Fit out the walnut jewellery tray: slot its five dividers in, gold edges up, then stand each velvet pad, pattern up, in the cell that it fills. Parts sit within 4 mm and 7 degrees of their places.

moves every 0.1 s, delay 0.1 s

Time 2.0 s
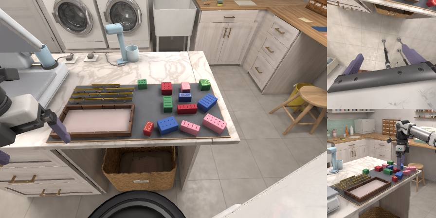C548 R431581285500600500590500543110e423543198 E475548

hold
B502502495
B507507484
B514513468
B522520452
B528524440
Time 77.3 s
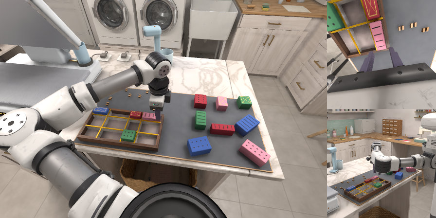C549 R502626347499600501514500599044e429573293 E509549

R565499488500499500500
R566500488
R566501488500499499500
R566500488500499499500
R565500488e551500537
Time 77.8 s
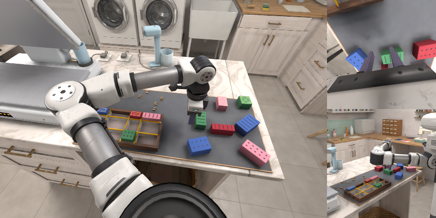C549 R536626341499600501513499599044e449570315 E509549

R564500488
R556503489500499499500
R545504491
R528506495
R515506498
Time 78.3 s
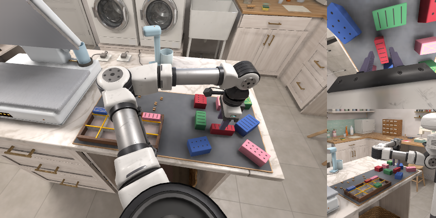C549 R561628336500600501511499599044e472570327 E509549

R506505499
hold
R500501500
hold
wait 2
R499505500
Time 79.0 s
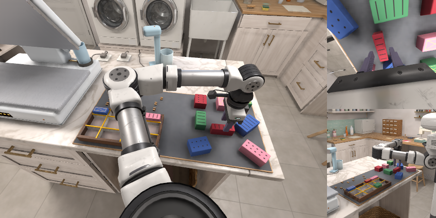C549 R563629336500600501511499599044e473571328 E509549

R499510501500501501500
R499514501
R500514500500500500474
R500511500
R500506500500500500460
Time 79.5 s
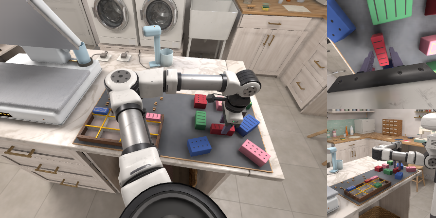C549 R562635336500600501512499599044e473574328 E509549

R500502500500500500460
R500500500500500500460
hold
R500499500
R500494500
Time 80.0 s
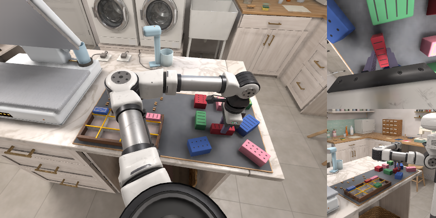C549 R562635336499600501512499599029e473574328 E509549

R500486500
R499474500
R497466500
R488469502
R477479504
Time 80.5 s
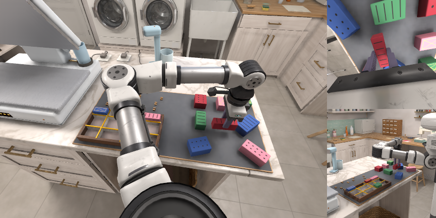C549 R560623336500600501512499599029e471567327 E509549

R460490507
R447497509500501500500e455505477
R438500511e448509470
R435500511
R433500511
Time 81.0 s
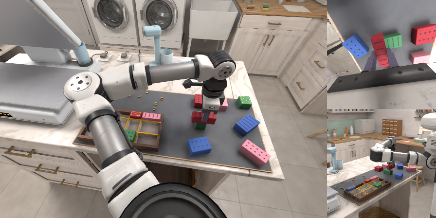C549 R534620341500600501513499599029e448569313 E509549

R433500511
R433500512499501501500
R433500512
R433500511
R433500511
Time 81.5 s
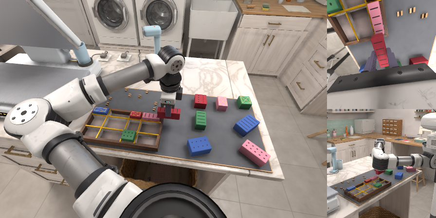C549 R499620346500600500514500599029e428572292 E509549

R434500512
R434500512
R434500512500501500500
R435500511e489506475
R443500509
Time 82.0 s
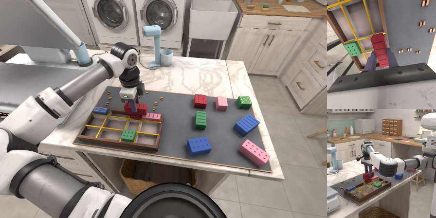C549 R465621352500600499515500599029e420574275 E509549

R454501508501500501500
R470503505
R484505503
R494505502
R498503501
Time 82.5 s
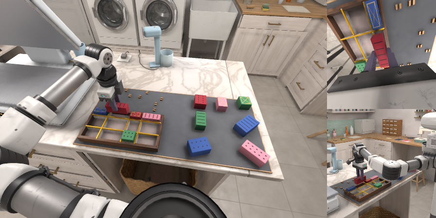C549 R451623354500600500515500599029e418576271 E509549

R500502500
hold
hold
hold
R500506500
R500512500500501500500
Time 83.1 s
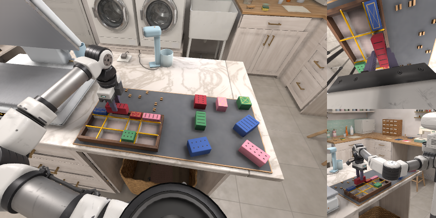C549 R450624354499600500515500599029e418576271 E509549

R500517500
R500517500
R500518500
R500518500
R500513500
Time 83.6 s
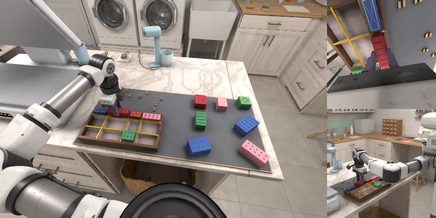C549 R451634354499600500516500599029e418581270 E509549

R500507500500500500510
R500502500
hold
hold
R500499500
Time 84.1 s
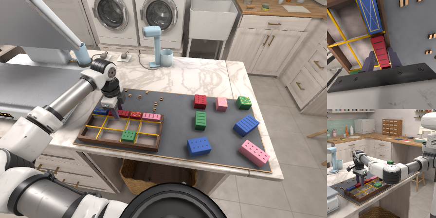C549 R451635354499600500516500599039e418582270 E509549

R500493500
R500486500500500500539
R504481501
R510481501
R524487503
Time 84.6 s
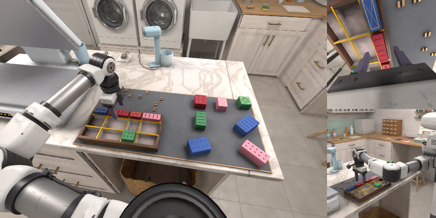C549 R452628355499600500516500599078e418578271 E509549

R539494506
R554499509e512502530
R563501510
R567501510
R568500510
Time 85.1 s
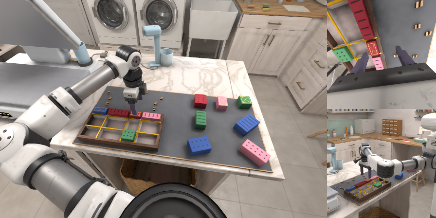C549 R479626359499600500516500599078e425576287 E509549

R568500510
R568500510
R568500510
R568500510e542500542
R568500510e546500540
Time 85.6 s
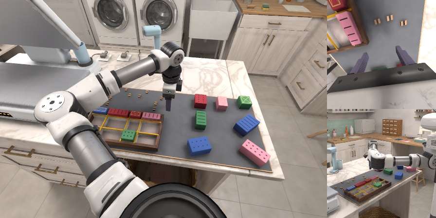C549 R514626365499600500516500599078e443574310 E509549

R569500510e549499537
R568500510e552500534
R568500510
R568500510
R566501510
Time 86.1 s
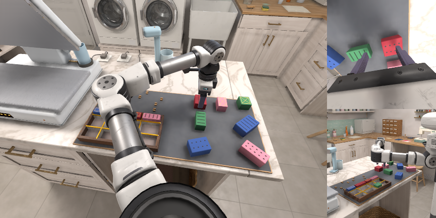C549 R550627370499600500516500599078e471575327 E509549

R558502509
R547504508
R531506506
R517507503
R506505501
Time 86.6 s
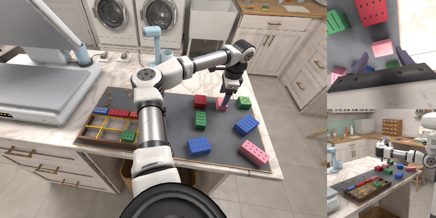C549 R571629373499600501516500599078e491575332 E509549

hold
R500501500
hold
hold
hold
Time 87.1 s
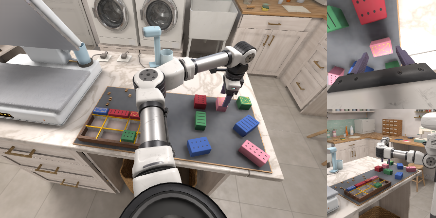C549 R571630373499600501516499599078e491575333 E509549

R499505501
R499511501
R499515501
R500514500500499500474
R500510500
R500505500500500500460
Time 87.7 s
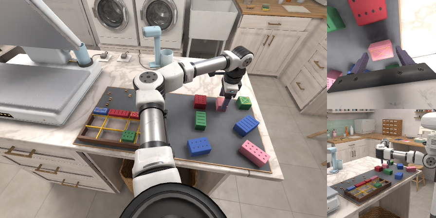C549 R571635374499600501515499599077e491578333 E509549

R500502500500500500460
R500501500500500500490
R500501500500500500490
R500500500500500500490
R500495500
R500487500
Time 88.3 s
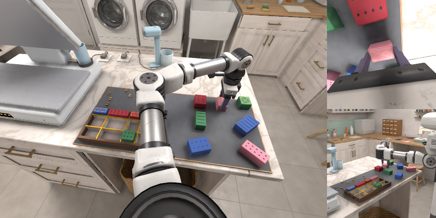C549 R571635374499600501515499599063e491578332 E509549

R499475500
R497467499
R489469497500497500500
R477478493499493500500
R461489489499488500500
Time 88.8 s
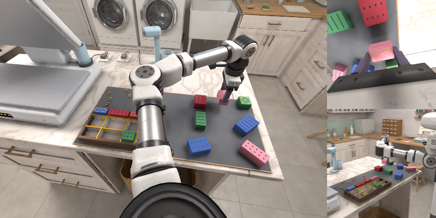C549 R566622372499600501510499599063e486571332 E509549

R449496486500484500500e449503486
R441500484500481500500
R437500482499480500500
R436500481499480500500
R436501481499480500500
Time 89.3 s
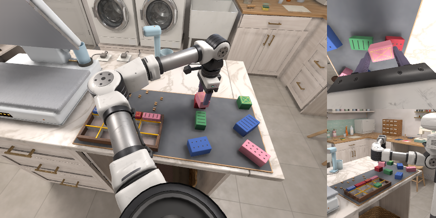C549 R537620364500600501478499598063e458572321 E509549

R436501482499480500500
R436500482499480500500
R436500482500480501500
R436500481500480501500
R436500482499481500500e462506452
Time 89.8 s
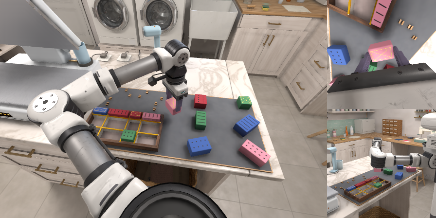C549 R504621354499600501446499584063e433572299 E509549

R436500482499481500500
R436501482499480500500
R436500481500480501500
R437500481500480501500
R436500482500480500500
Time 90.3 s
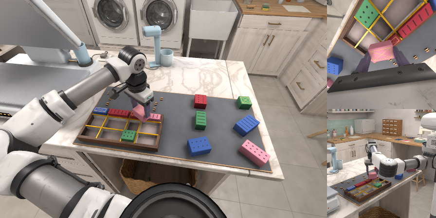C549 R472621344499600500420499560063e419574272 E509549

R436500483500480500500
R436500482500481500500
R437501482499481501500e493504458
R439502482499481501500
R447506485500483501500
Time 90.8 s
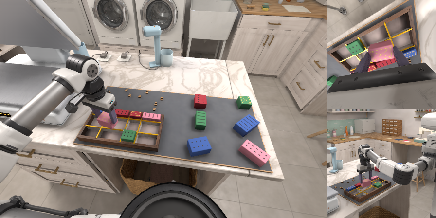C549 R439621335500600499404500529063e414576249 E509549

R457510488500487500500
R472510492500491500500
R485508496
R495506499500498501500
R498504500
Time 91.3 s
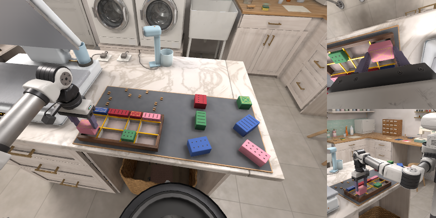C549 R426625331499600499401499515063e414578242 E509549

R500502500
hold
hold
R500500500
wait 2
R500502500
R500504500
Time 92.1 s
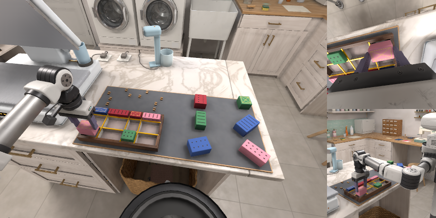C549 R426626331499600499401499514063e414578242 E509549

R500507500501501500500
R500510500
R500514500
R500516500
R500513500
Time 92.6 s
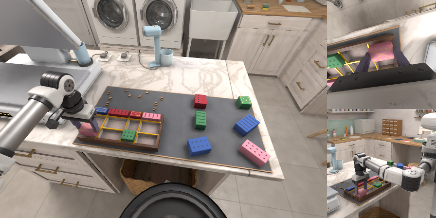C549 R426632331499600500401499515063e414581241 E509549

R501507500500500499510
R501502500
R500501500500500500500
hold
hold
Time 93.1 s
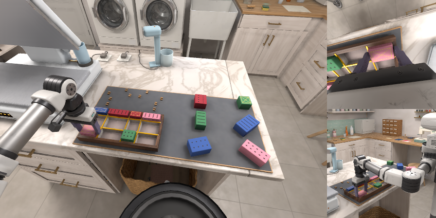C549 R426634331499600500401499515073e414582241 E509549

hold
R500499500
R500494500
R501487500500500500484
R505482499500499500500
R512481498500498500500
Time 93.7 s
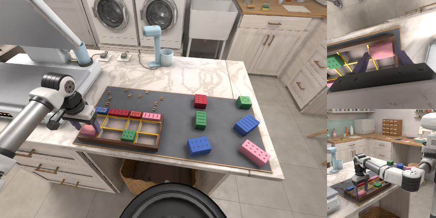C549 R426630330499600500401499515073e414580241 E509549

R526487497499496500500
R541495495499494500500e499500506
R554500493500491500500
R562500491500490499500
R566500490500490499500
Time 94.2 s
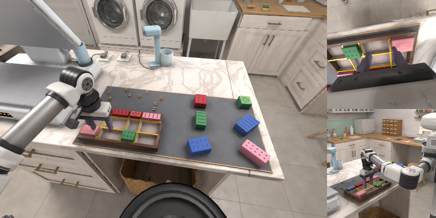C549 R448626328499600500400499503057e414578245 E509549

R567500491500490500500
R567500491500490500500e503496533
R567500491499489499500e506497541
R567500491499489499500e509496547
R567500491500490499500e514493552
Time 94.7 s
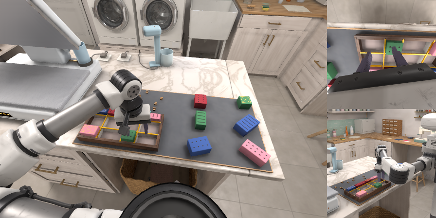C549 R483626323499600500401499484057e416575264 E509549

R567501490500490499500e519493556
R567501491500489499500e525491560
R567500491500489500500e532490564
R567500491500490500500e539490564
R567499491500490499500e548491562
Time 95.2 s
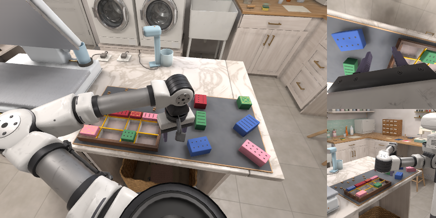C549 R517626319499600500406499466057e431570295 E509549

R567500491500489499500e553490558
R567500491500489499500e560492554
R567500491499489499500
R566499491500490500500
R566500491500490500500
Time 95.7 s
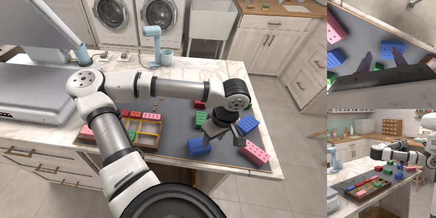C549 R552626314499600500414499449057e462566322 E509549

R566500491500490499500e569498527
R565500491500490499500
R557502492500491499500
R546504494500492499500
R529506497500495499500
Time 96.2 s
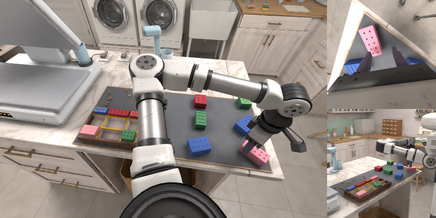C549 R582627310499600500423499436057e495564332 E509549

R516506498
R506505500500499500500
hold
hold
hold
R500506501
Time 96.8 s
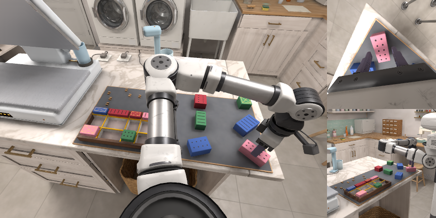C549 R586629310499600500425499434057e499565332 E509549

R501512501
R501515501500499500500
R501514501501499500474
R500510501
R500506500500500500460
